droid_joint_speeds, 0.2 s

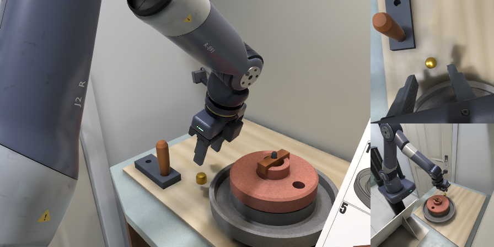R joints -16 38 91 29 49 75, 486 210 99, -1 38 -92, 98 20 8, 46. Torso joints 528. Base. Camera 101 -286 486, 50 74 -45, 81 -59 -7

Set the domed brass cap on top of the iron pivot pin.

[0.03, 0.13, 0.10, 0.44, -0.17, 0.45, 0.58, 0.000, 0.000, 0.000, 0.00]
